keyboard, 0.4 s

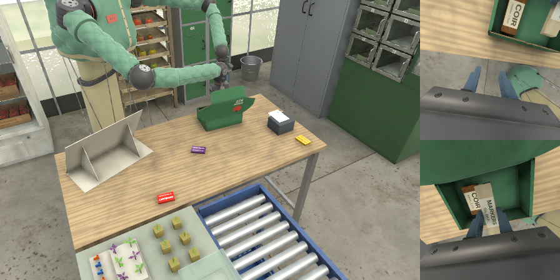R 54 992 1595, 0 100 0, -92 0 -38, 29. L 84 973 1785, 6 99 -13, -92 0 -40, 40. Base. Camera 1135, 0 63 78, 100 0 0

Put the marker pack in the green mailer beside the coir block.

R> f22 w1 x5 L> w1
